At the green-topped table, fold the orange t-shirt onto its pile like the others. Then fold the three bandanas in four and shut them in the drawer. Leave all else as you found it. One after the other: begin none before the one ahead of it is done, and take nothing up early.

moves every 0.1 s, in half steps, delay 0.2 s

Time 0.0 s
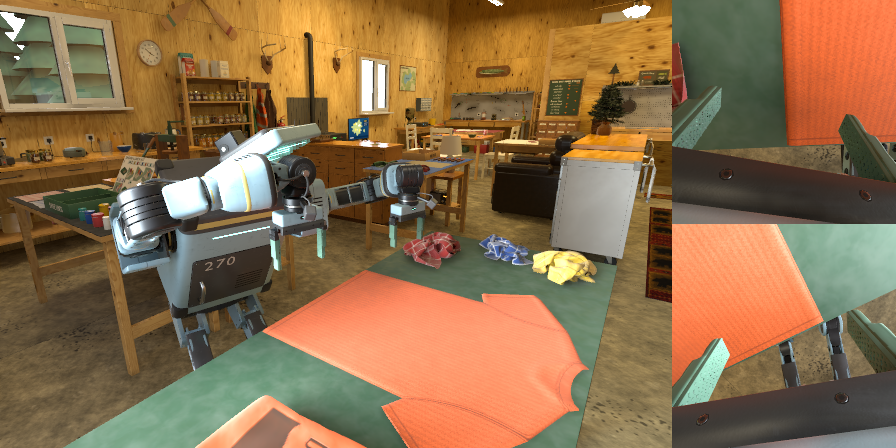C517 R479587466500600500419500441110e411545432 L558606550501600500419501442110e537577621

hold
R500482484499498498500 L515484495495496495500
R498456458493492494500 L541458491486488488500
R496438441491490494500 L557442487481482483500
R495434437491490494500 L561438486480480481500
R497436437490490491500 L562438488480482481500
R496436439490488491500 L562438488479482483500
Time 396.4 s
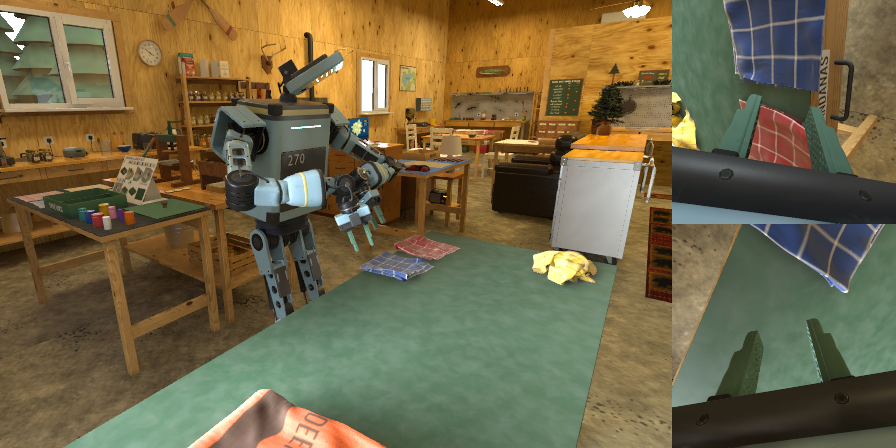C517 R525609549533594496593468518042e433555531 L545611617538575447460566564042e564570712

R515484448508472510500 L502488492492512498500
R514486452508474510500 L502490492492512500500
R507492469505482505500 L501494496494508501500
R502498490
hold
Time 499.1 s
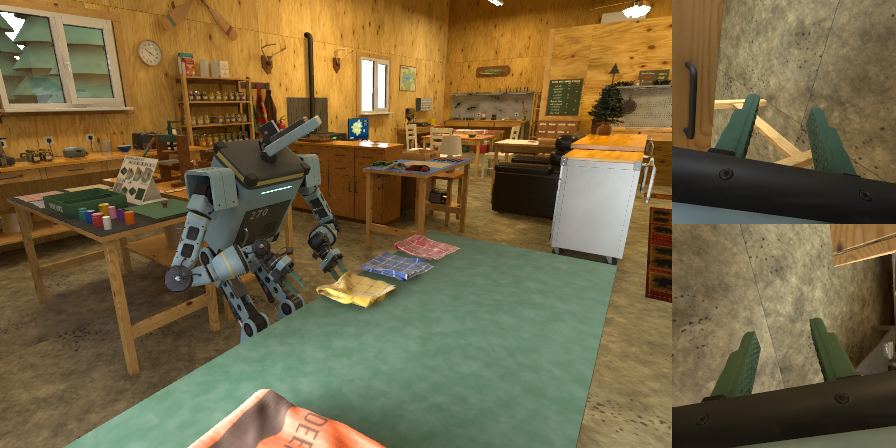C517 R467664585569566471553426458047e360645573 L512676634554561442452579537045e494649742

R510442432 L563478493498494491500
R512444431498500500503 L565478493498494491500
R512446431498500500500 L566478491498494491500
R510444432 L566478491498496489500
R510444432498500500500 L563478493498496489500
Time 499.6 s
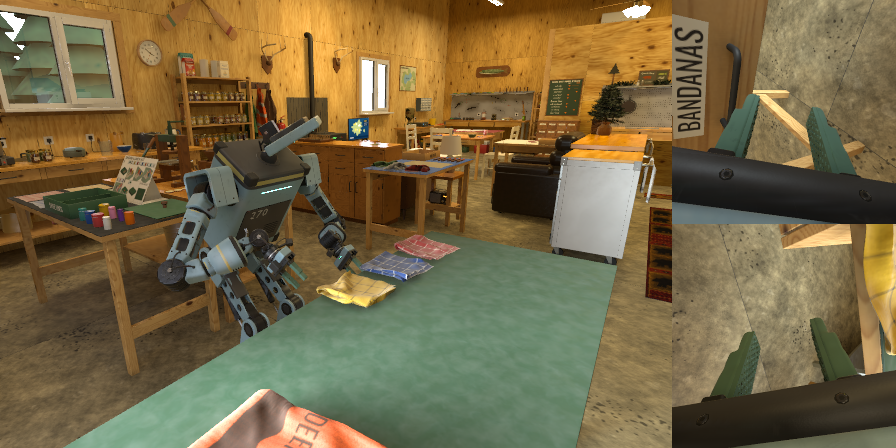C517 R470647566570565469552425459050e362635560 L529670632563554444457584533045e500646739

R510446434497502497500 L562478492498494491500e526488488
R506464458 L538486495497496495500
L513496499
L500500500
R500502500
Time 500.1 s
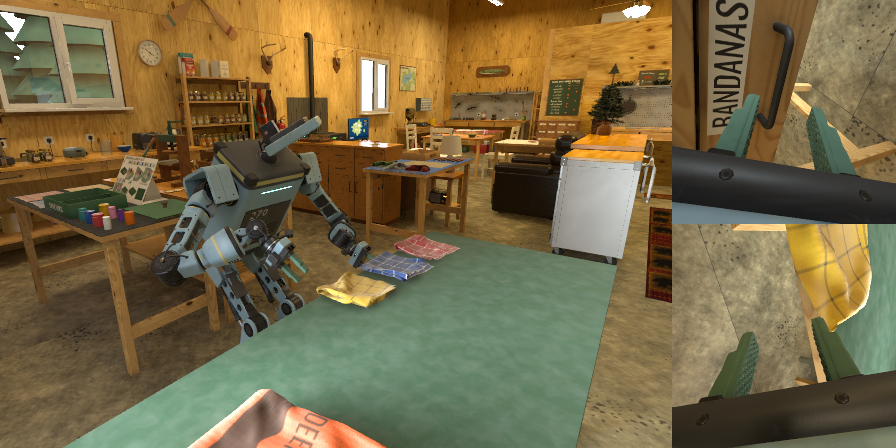C517 R472634550570563467550423460050e363625551 L545665629569547445463588529045e506644736

hold
hold
R500498500 L500498500
R502496500 L500496498
R502496499 L500496498
hold
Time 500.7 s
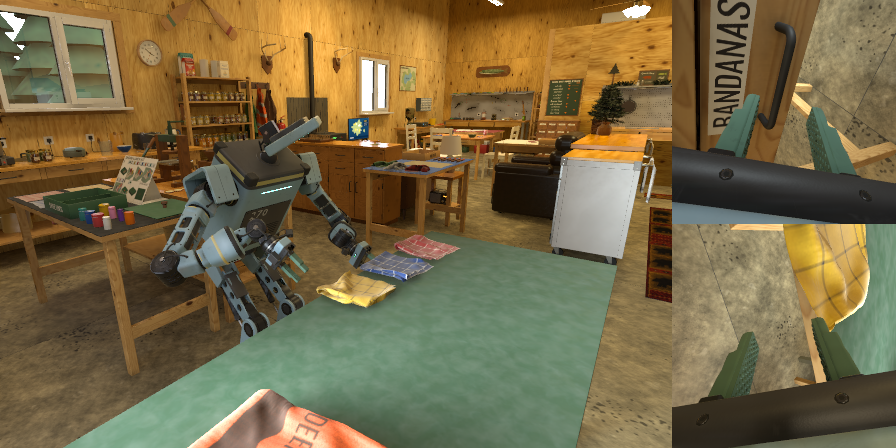C517 R472633550570563467550423460050e363625551 L545665629569547445463588529045e506644736

hold
L513508491500500498497
L526516479
L531518475500500500496
L530518476500500500493
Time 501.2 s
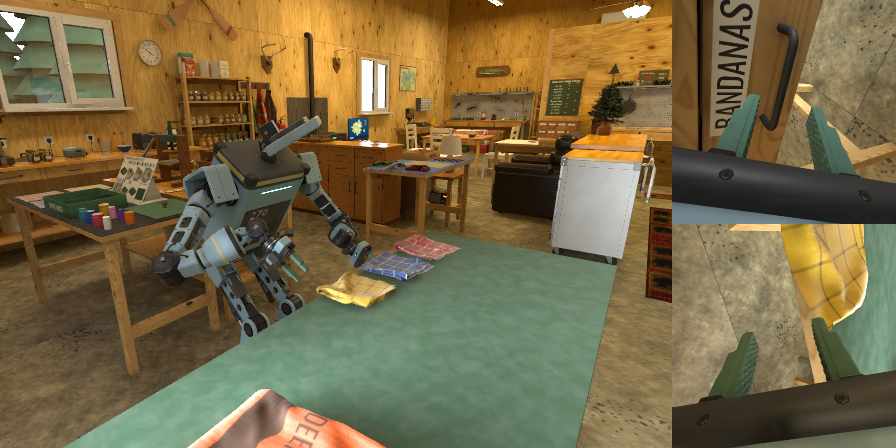C517 R473633550570563467550423460050e364625551 L546665628569547445463588529042e507644735

L530518476
L530518478500500500497
L528518478
L526518477
L518510486
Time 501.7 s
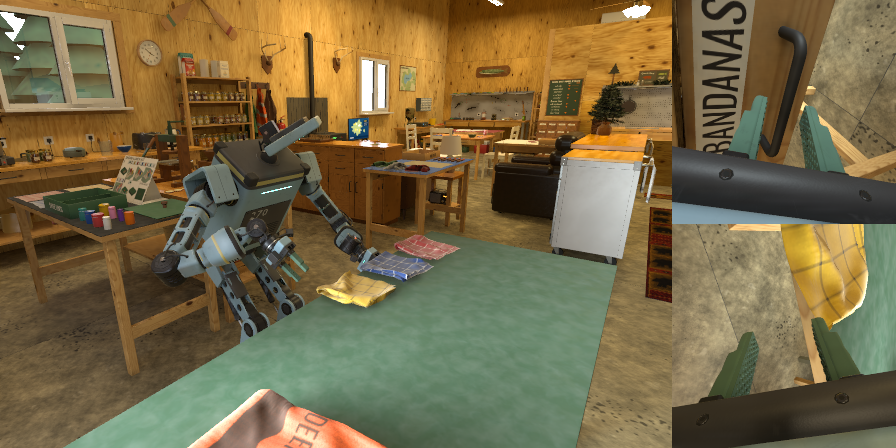C517 R473633549570563467550423460050e364625551 L556670621570547445463588529032e508644726

hold
L502500500500500500468
hold
hold
hold
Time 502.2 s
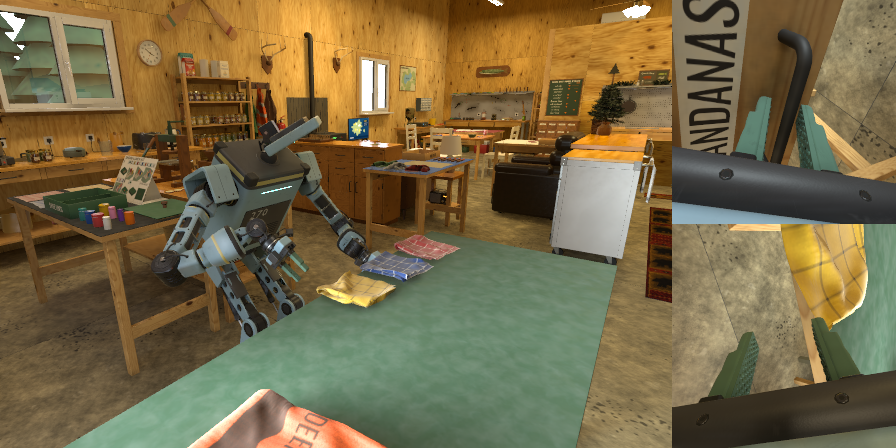C517 R473633549570563467550423460050e364625551 L559672619570547446463588529011e509644724

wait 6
L500498500
L497498503
L492498506
L485498511
L477498517
L468498523
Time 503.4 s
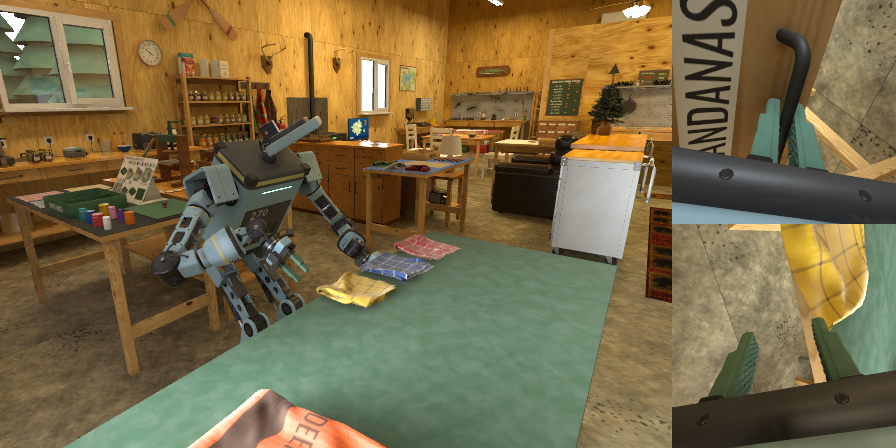C517 R473633549570563467550423460050e364625551 L559672619570547445463588529010e508645725

L462498530
L457498533
L454498536
L452498536
L452498538
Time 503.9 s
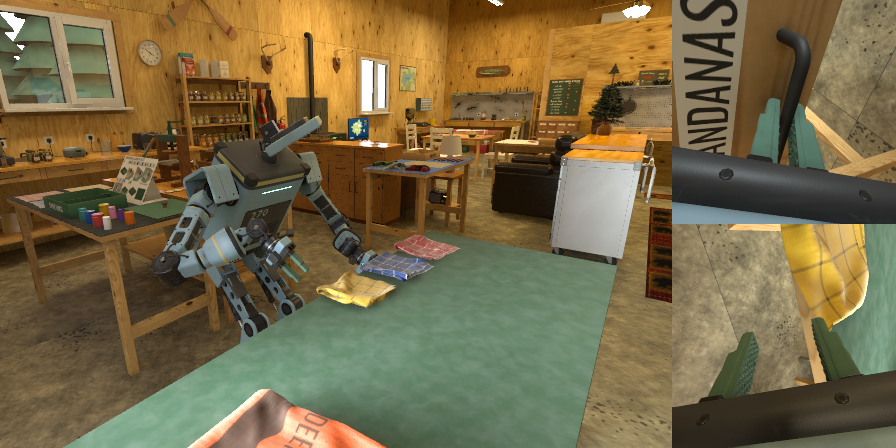C517 R473633549570563467550423460050e364625551 L552672624570546445463589529010e506646730

L452498538
L454498536
L454498536
L454498538
L452498538
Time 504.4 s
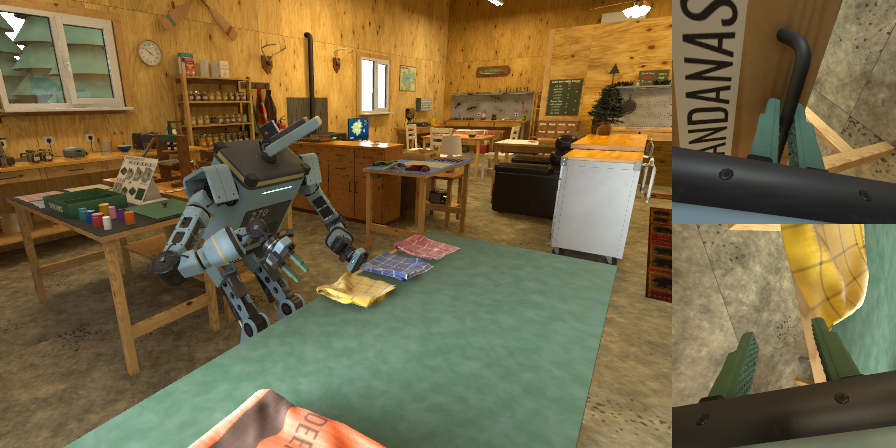C517 R473633549570563467550423460050e364625551 L541672632570546445463589528010e500647739

L452498538
L454498538
L454498536
L457498535
L459498533
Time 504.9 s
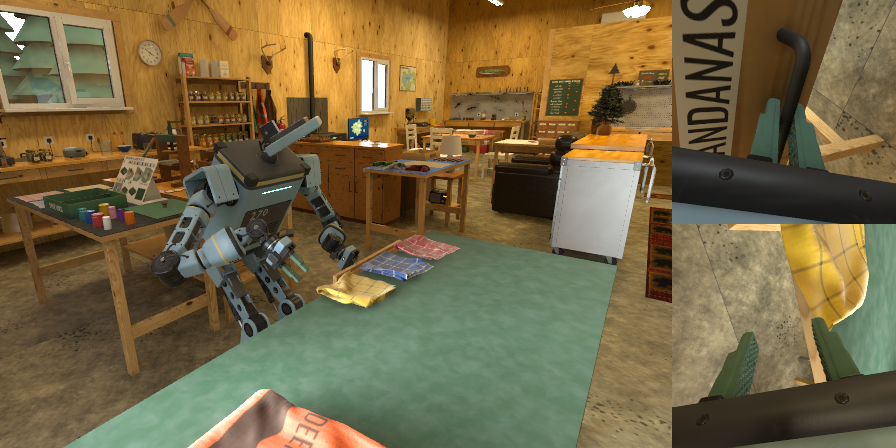C517 R473633549570563467550423460050e364625551 L532672639570546445464589528010e496646745

L461498532
L469498527
L474498521
L482498516
hold
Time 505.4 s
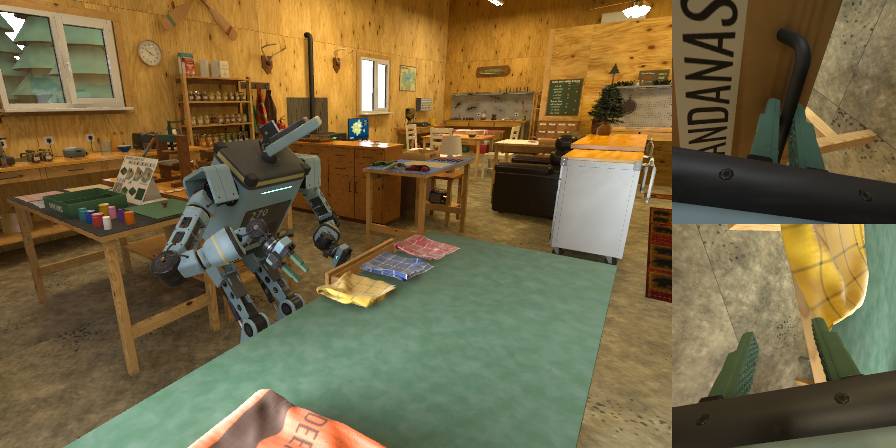C517 R473633549570563467550423460050e364625551 L525672644570546445464589528010e492646751

hold
hold
L487498513
L482498516
L479498518
L479498518
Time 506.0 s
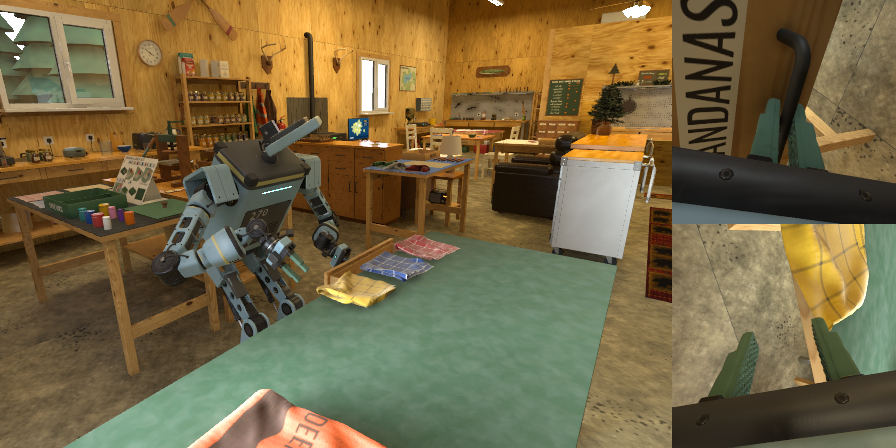C517 R473633549570563467550423460050e364625551 L524672645570546445464589528010e491646752

L481498518
L481498518
L479498518
L479498518
L479498518
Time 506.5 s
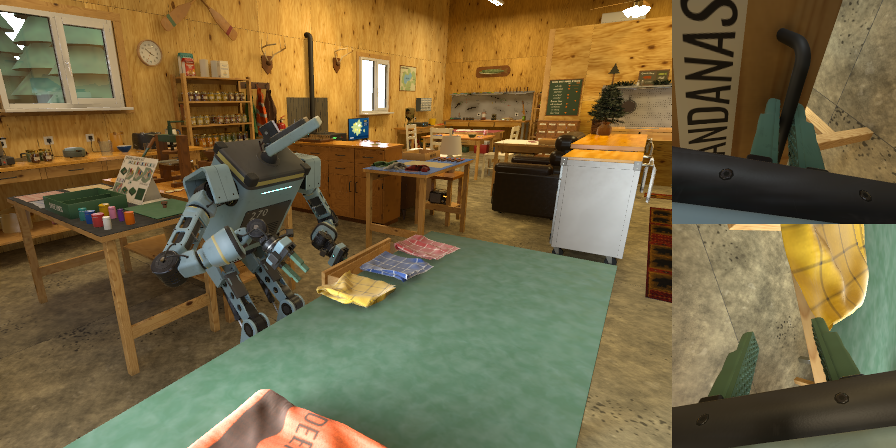C517 R473633549570563467550423460050e364625551 L522672647570546445464589528010e490645754

L481498518
L481498518
L479498518
L479498518
L479498518
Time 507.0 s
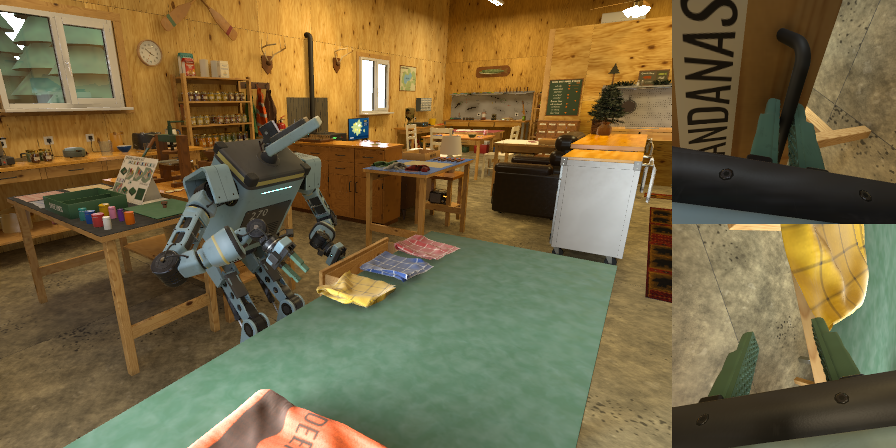C517 R473633549570563467550423460050e364625551 L519672649570546445464589528010e488645756

L481498518
L479498518
L479498518
L479498518
L479498518
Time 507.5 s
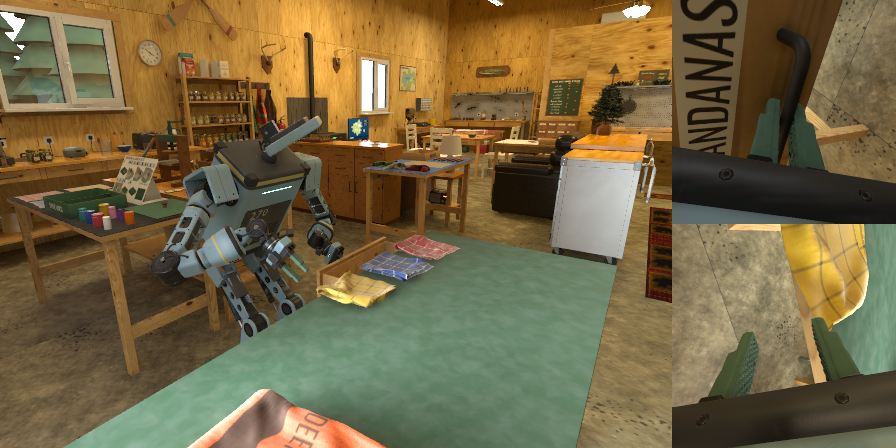C517 R473633549570563467550423460050e364625551 L517672651570546445464589528010e487644757

L479498518
L479498518
L479498518
L479498518
L479498518
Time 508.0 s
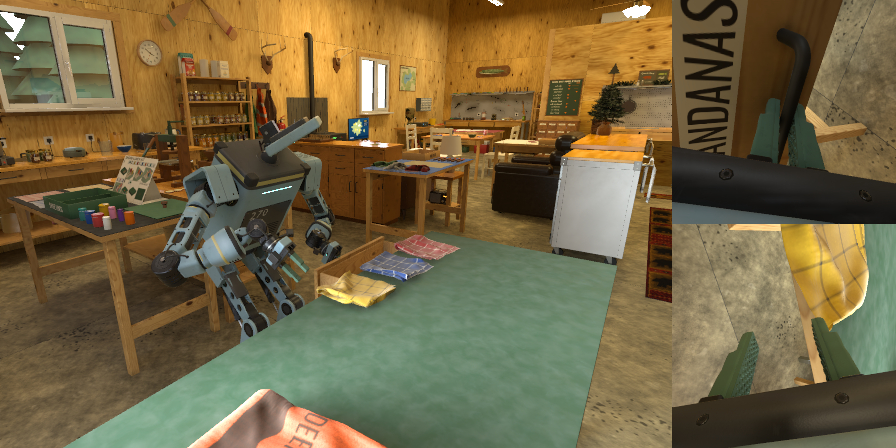C517 R473633549570563467550423460050e364625551 L514672653570546445464589528010e485644760

L479498520
L479498520
L481498518
L481498518
L479498518
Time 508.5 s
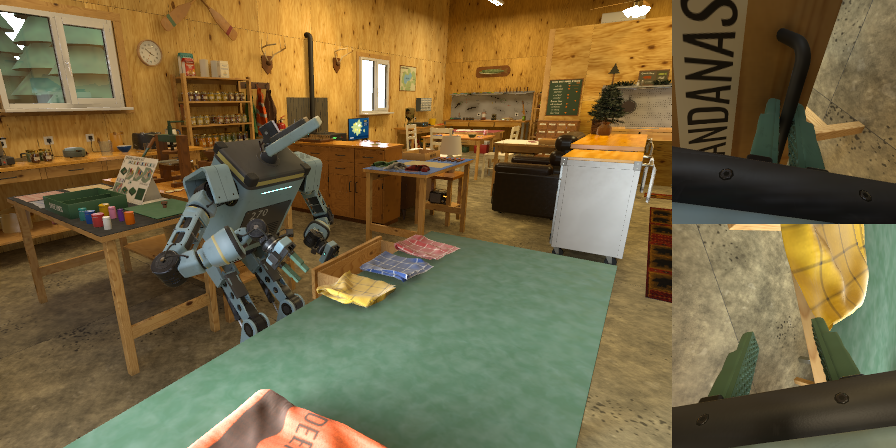C517 R473633549570563467550423460050e364625551 L512672655570546445464589528010e484643761

L479498520
L479498518
L481498518
L481498518
L479498518
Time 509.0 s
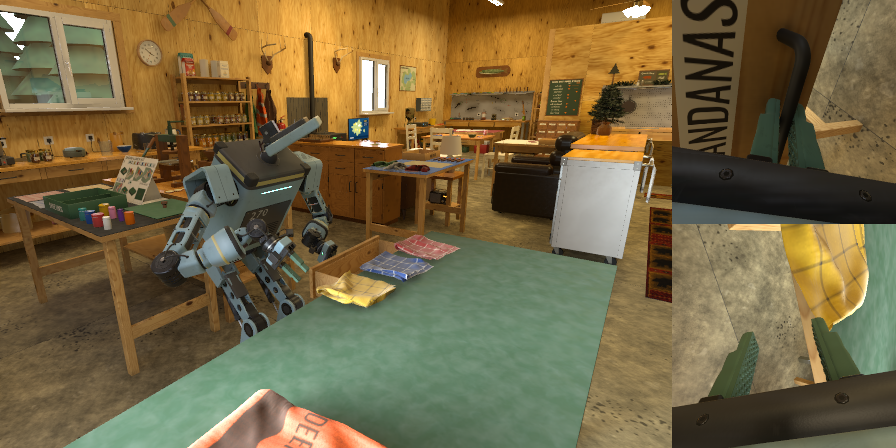C517 R473633549570563467550423460050e364625551 L509672657570546445464589528010e483642763

L479498520
L479498520
L481498518
L481498518
L481498518
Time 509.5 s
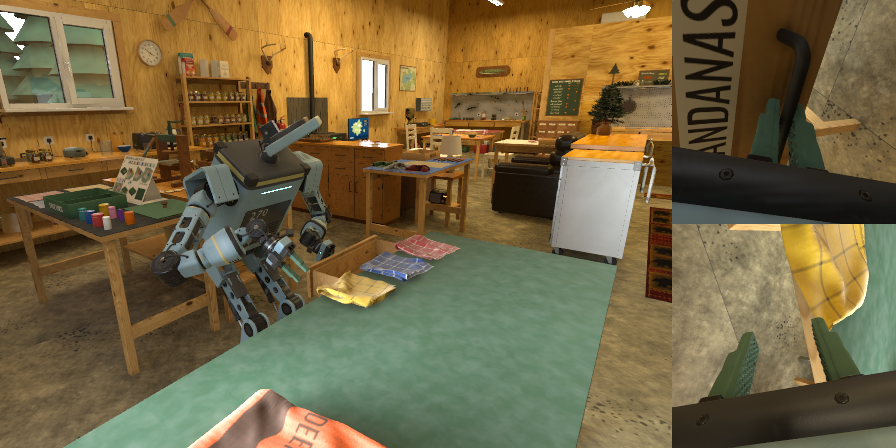C517 R473633549570563467550423460050e364625551 L507672659570546445464589528010e481642765

L479498518
L479498520
L479498520
L481498518
L481498518
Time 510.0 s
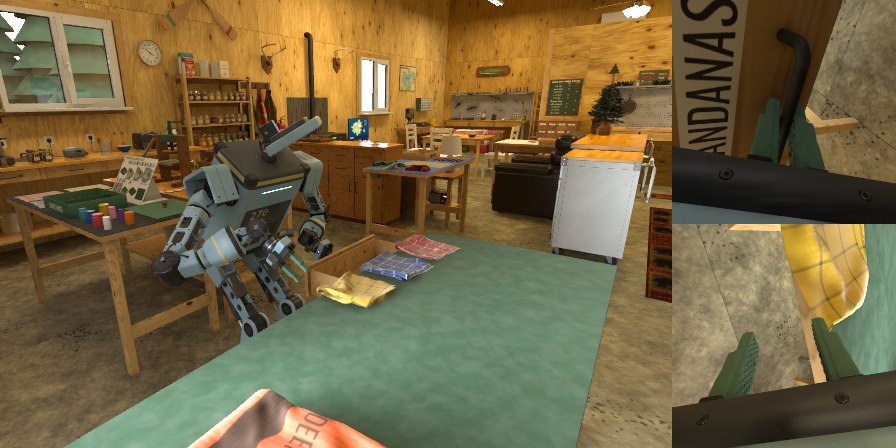C517 R473633549570563467550423460050e364625551 L504672660570546445464589528010e480641766

L479498520
L479498520
L481498518
L481498518
L479498520
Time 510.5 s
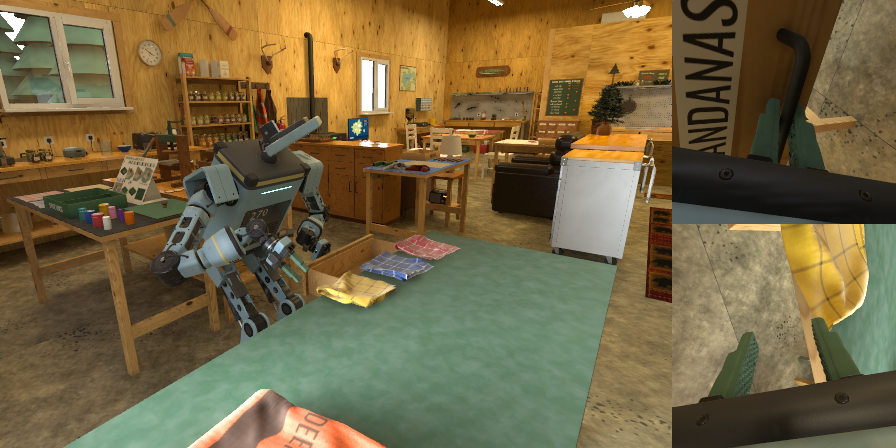C517 R473633549570563467550423460050e364625551 L502672662570546445464589528010e478640768

L479498520
L481498518
L481498518
L481498520
L479498520
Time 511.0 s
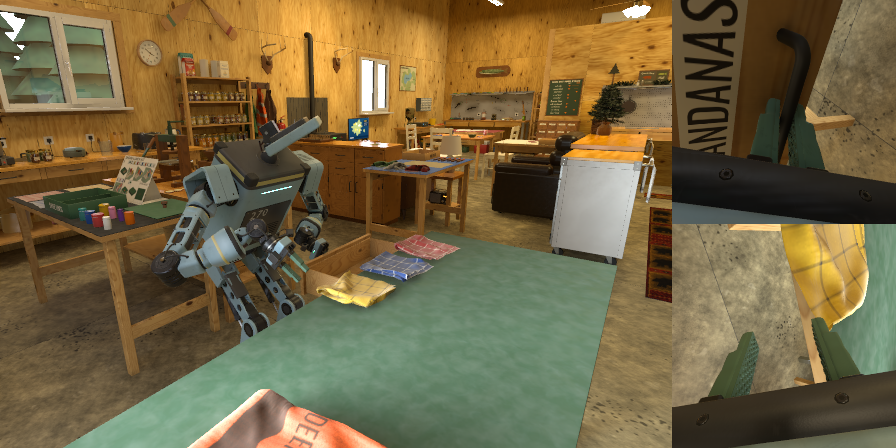C517 R473633549570563467550423460050e364625551 L500672664570546445464589528010e477639769

L481498518
L481500518
L479500520
L479500520
L479500520
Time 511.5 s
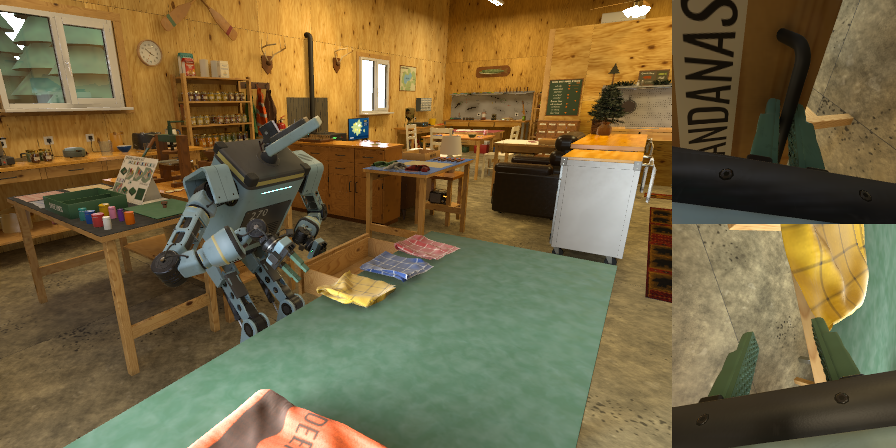C517 R473633549570563467550423460050e364625551 L497672666570546445464589528010e476638771

L481500518
L481500518
L479500520
L479500520
L479500520
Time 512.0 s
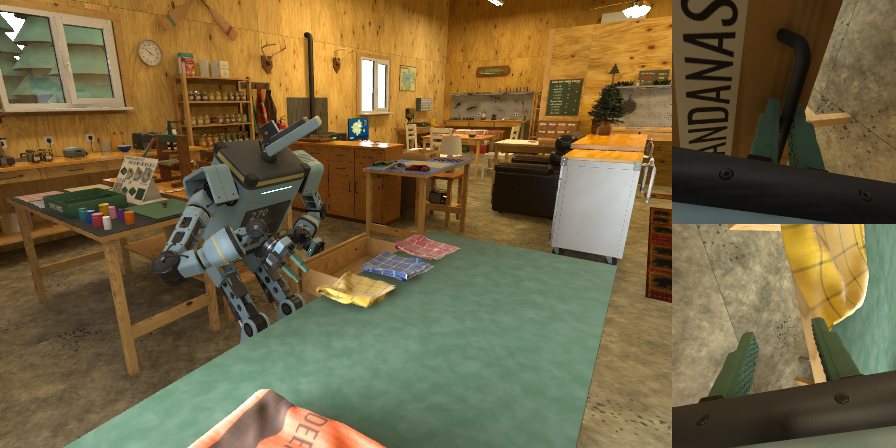C517 R473633549570563467550423460050e364625551 L495672668570546445464589528010e474637772

L481500520
L479500520
L479500518
L479500518
L479500518
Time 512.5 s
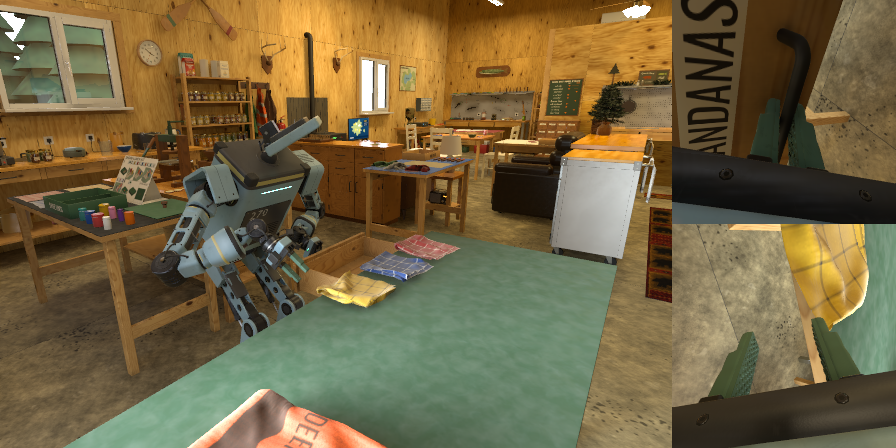C517 R473633549570563467550423460050e364625551 L492672670570546445464589528010e473636774

L479500520
L479500520
L479500520
L481500518
hold
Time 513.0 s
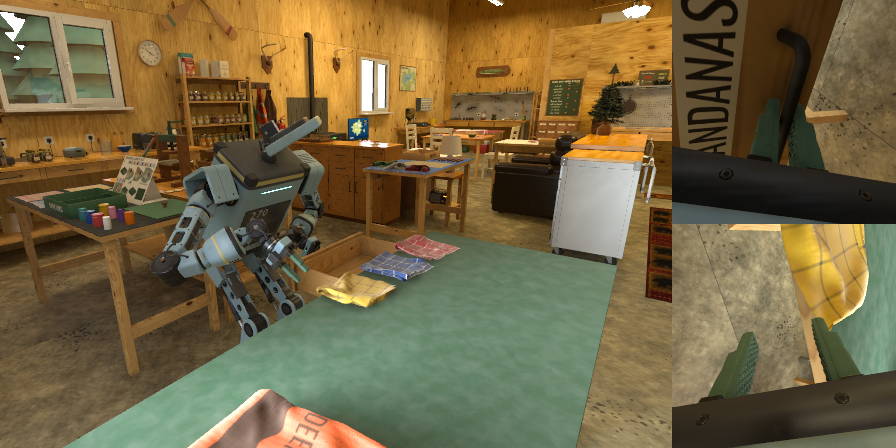C517 R473633549570563467550423460050e364625551 L489672672570546445464589528010e471634776

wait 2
L492500508
L494500507503500503522
R500498502 L496500507
hold
L498500501500500500500
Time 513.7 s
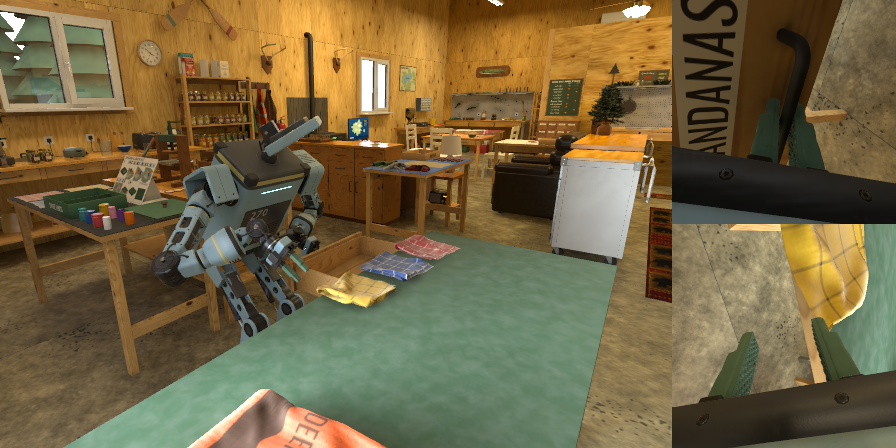C517 R473633549570563467550423460050e364625551 L489672673569547445463588529020e471634776

hold
hold
L498500501
L492496506
L485490513500500500504
L480486516
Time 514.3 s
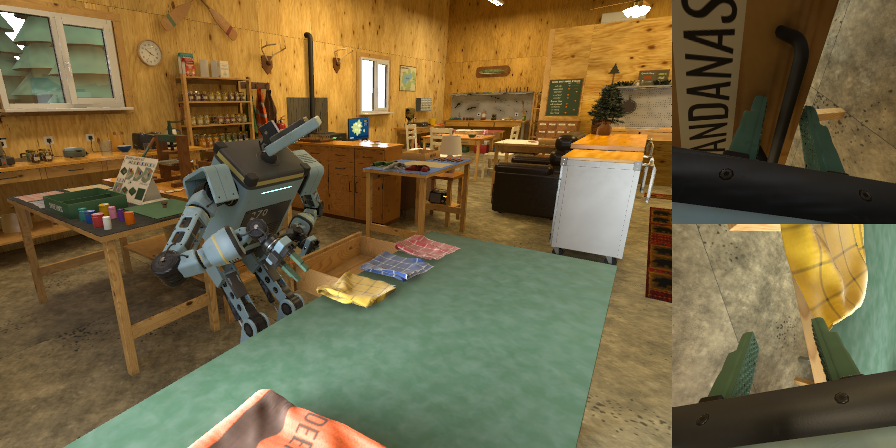C517 R473633550570563467550423460050e364625551 L488672673569547445463588529032e471634776

L483488512
hold
L498498501
hold
hold
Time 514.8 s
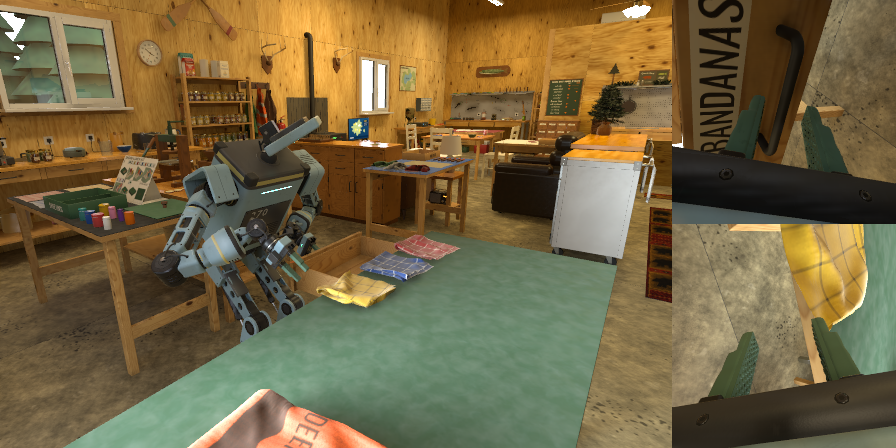C517 R473633550570563467550423460050e364625551 L484669676569547445463588529036e469631779

B499499500
B492495500
L500500500 B479489501
B468485501
B466484501
B475487501
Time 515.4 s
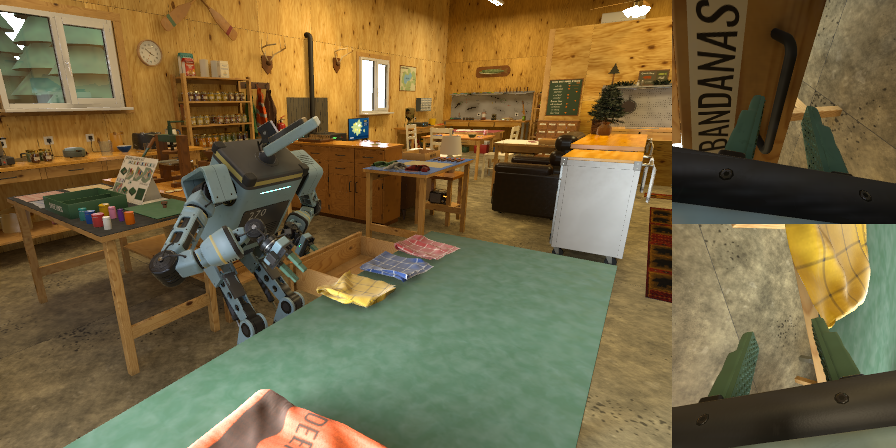C517 R467633551570563467551424460050e356625552 L478670678569547446463588529036e461631781

B489494500
hold
hold
hold
hold
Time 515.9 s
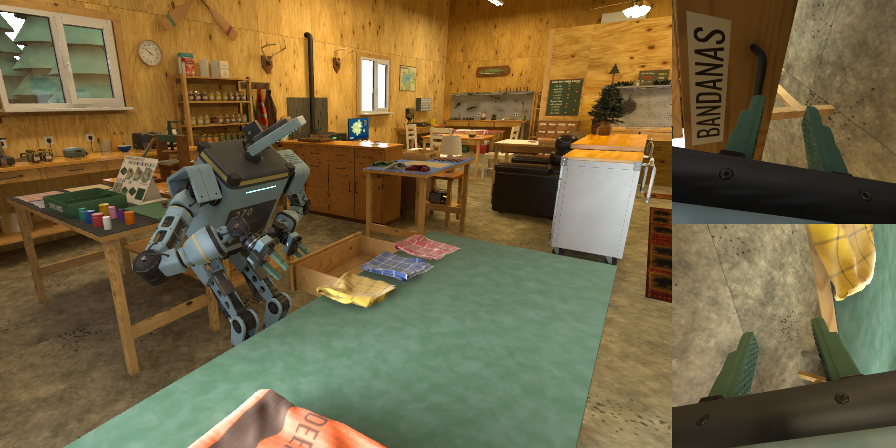C517 R457633553570563467550423460050e348625554 L468669680570547446463588529036e453631782

hold
hold
L500512484508500510500
L496524466516500520497
L496524458519500525500
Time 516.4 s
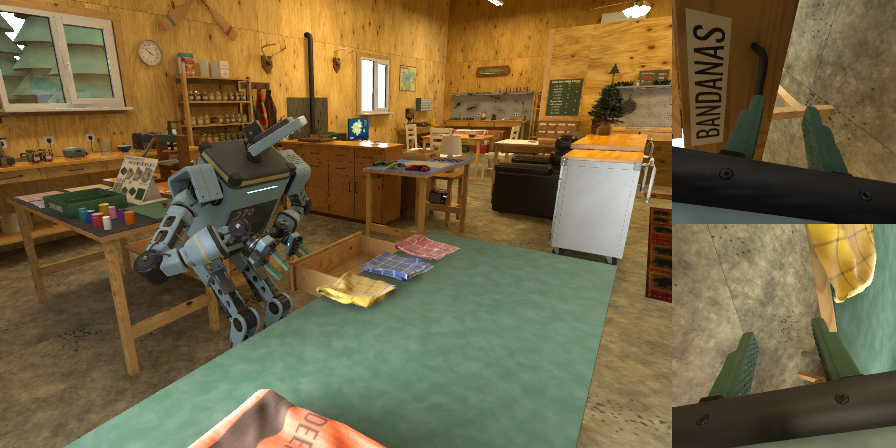C517 R457633553570563467550423460050e348625554 L469670680569548446462588530036e453633781

L495524460519500525500
L495526460519500525500
L495524462517500523500e502546441
L495514476511502515500e531528456
Le559508475
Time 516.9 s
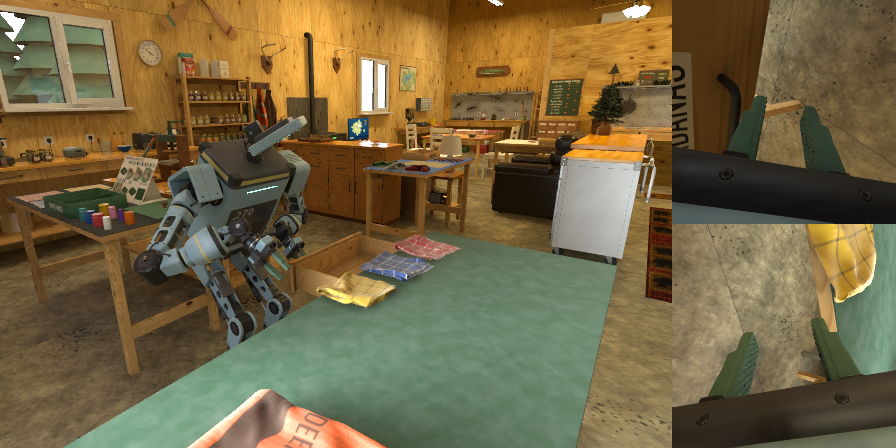C517 R457633553570563467550423460050e348625554 L467677669556571457444570543033e450646766

L500500500e570498482
Le569496480
Le567494477
Le564492474
Le562490472
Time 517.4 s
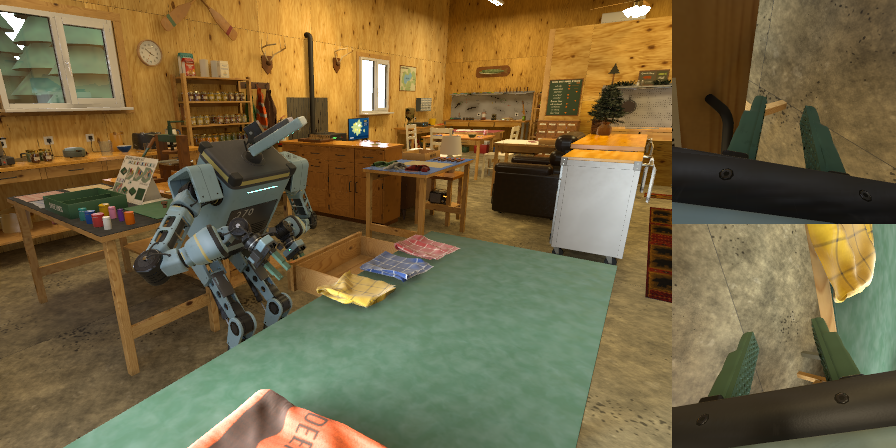C517 R457633553570563467550423460050e348625554 L467678667552575459441567546033e463647761

Le559490469
L500500500e555490468
Le554488466
Le552486463
Le549486460
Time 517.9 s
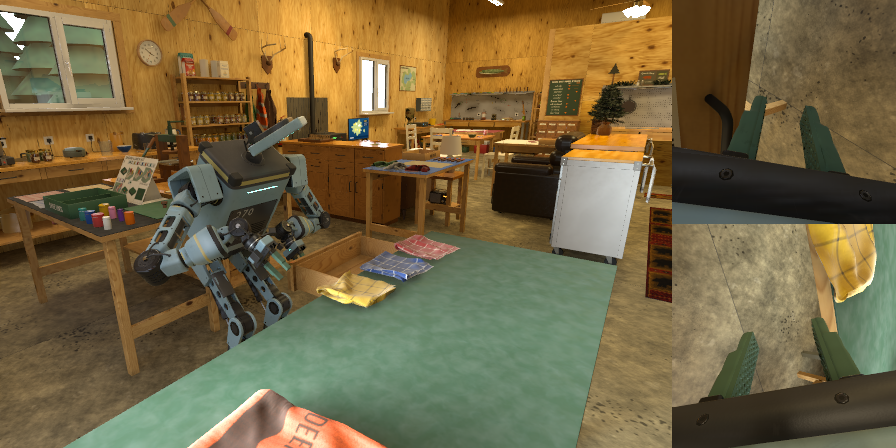C517 R457633553570563467550423460050e348625554 L467678667552575459441567546033e480644753

Le547486460
Le545484457
Le542482455
Le540480452
Le539478450
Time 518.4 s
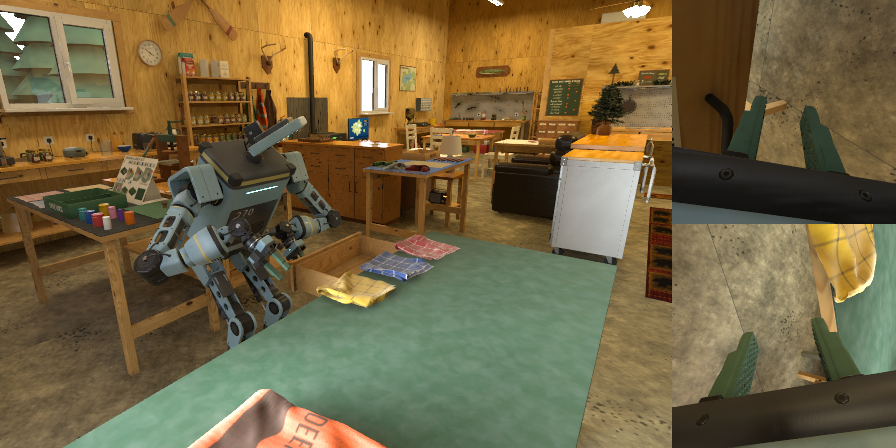C517 R457633553570563467550423460050e348625554 L467678667552575459441567546033e494640743

Le537478449
Le533478446
Le532476446
Le528474443
L500500500502500500497e525474440
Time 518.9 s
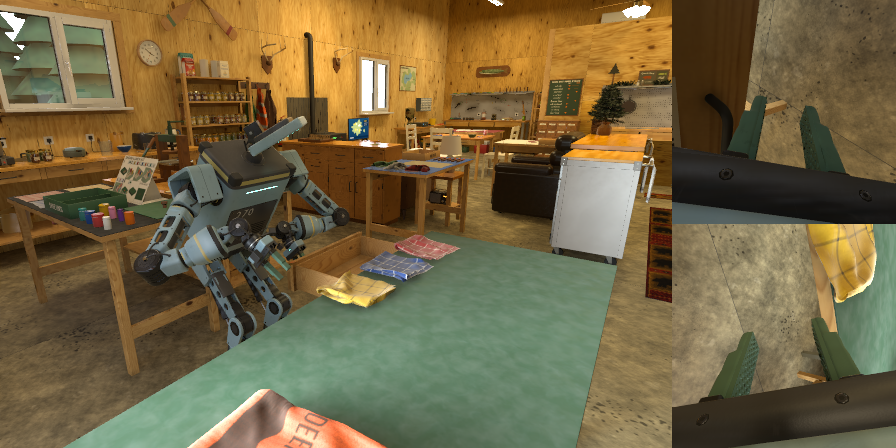C517 R457633553570563467550423460050e348625554 L467678667552575459441567546033e504634729

L499508487508500508500e517478455
L496518472514500518500e511484472
L496508472517500523500
L497490485517500523500
L498480493517500523500e521468491
